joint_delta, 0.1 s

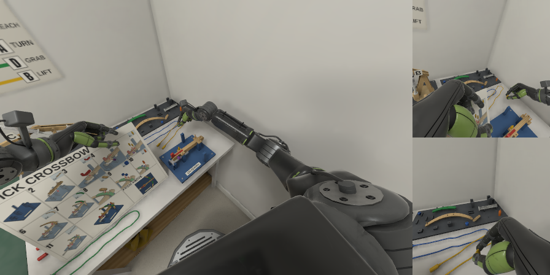R joints 44 29 -41 81 42 -49 56, 644 -121 124, 15 59 -79, 98 -21 3, 0, tips 15 38 125, 16 57 125, 6 45 65, -10 42 58, -22 41 52. L joints 56 62 -50 124 66 -49 81, 475 118 297, 5 -75 -66, -100 -6 -1, 19, tips 15 -23 124, 15 -70 126, 6 -44 75, -10 -40 66, -21 -39 60. Torso joints 459. Base. Head -24 49. Camera 96 -31 625, 60 -27 -75, -41 -91 0

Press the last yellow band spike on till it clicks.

R426533518659412442614501t501507498i501493498m500500500r500500500l500500500 L490432463484466494464501t501500500i500500500m500500500r500500500l499500499 B500500500
